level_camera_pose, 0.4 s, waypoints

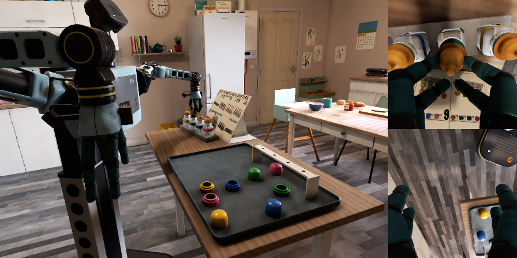R -166 199 394, 0 100 0, -16 0 99, 112, tips 19 -66 131, 19 66 131, -19 66 131, -19 -66 131. L -3 342 1534, 0 100 0, -40 0 92, 27, tips 18 20 131, 19 -23 131, -19 -10 128, -19 11 128. Base. Camera 492, -1 29 96, 100 5 0
R459550348500600500484500599112t500500500i500500500m500500500r500500500 L499586633500600500460500592027t500500500i500500500m500500500r500500500 B500500500

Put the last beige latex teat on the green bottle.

L499591633500600500460500592012t500492498i500513497
